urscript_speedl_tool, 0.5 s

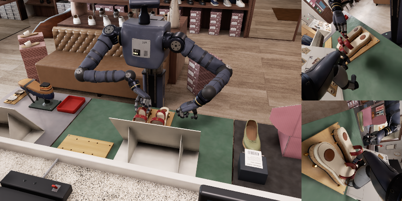R -60 900 1267, -15 84 -52, 96 0 -28, 34, tips 11 12 124, 14 76 125, 7 45 63, -10 43 56, -22 41 51. L 190 889 1171, 0 100 -1, 96 0 -27, 27, tips 17 -18 106, 16 -77 107, 6 -43 74, -10 -40 66, -21 -39 59. Camera 988, -1 55 84, 100 1 0

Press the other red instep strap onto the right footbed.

speedl(in_tool([-0.022, 0.001, -0.037, 0.00, 0.00, 0.00]), a=5) # right
rq_move(154) # right
set_thumb([-0.014, -0.080, 0.018]) # right
set_index([-0.011, 0.074, 0.021]) # right
set_middle([0.000, 0.000, 0.000]) # right
set_ring([0.000, 0.000, 0.000]) # right
set_little([0.000, 0.000, 0.000]) # right
speedl(in_tool([0.000, 0.000, 0.000, 0.00, 0.00, 0.00]), a=5) # left
rq_move(182) # left
set_thumb([0.000, 0.000, 0.000]) # left
set_index([0.000, 0.000, 0.000]) # left
set_middle([0.000, 0.000, 0.000]) # left
set_ring([0.000, 0.000, 0.000]) # left
set_little([0.000, 0.000, 0.000]) # left
